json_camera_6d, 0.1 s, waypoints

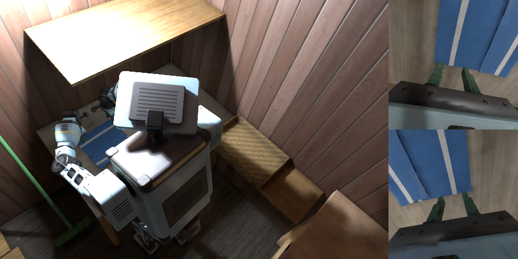R -518 -67 1660, -11 59 80, -73 -59 34, 43. L -660 50 1559, -9 59 81, 72 59 -35, 43. Base. Camera 1446, 11 -57 -81
{"right": {"position": [-0.518, -0.067, 1.660], "rotation": [-0.677, 0.544, -0.496, -0.728, -0.593, 0.343], "gripper": 0.043}, "left": {"position": [-0.660, 0.050, 1.559], "rotation": [0.684, -0.550, 0.479, 0.724, 0.595, -0.351], "gripper": 0.043}, "base": [0.000, 0.000, 0.000]}

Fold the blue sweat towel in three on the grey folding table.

{"right": {"position": [-0.517, -0.067, 1.659], "rotation": [-0.677, 0.544, -0.497, -0.728, -0.593, 0.343], "gripper": 0.043}, "left": {"position": [-0.659, 0.050, 1.559], "rotation": [0.685, -0.549, 0.479, 0.723, 0.597, -0.348], "gripper": 0.043}, "base": [0.060, 0.003, 0.002]}
